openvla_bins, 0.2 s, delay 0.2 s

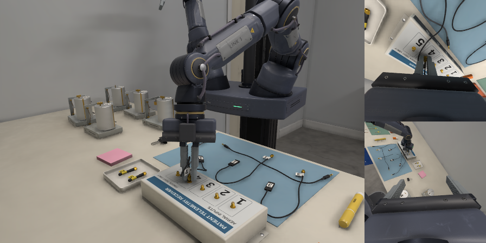R -132 -436 932, -9 82 -57, -92 -29 -28, 110. L 16 114 569, 0 100 6, 99 1 -15, 8. Camera 346, -4 -95 -32

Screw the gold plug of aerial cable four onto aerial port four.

128 128 128 128 128 128 255 129 128 127 131 210 156 12
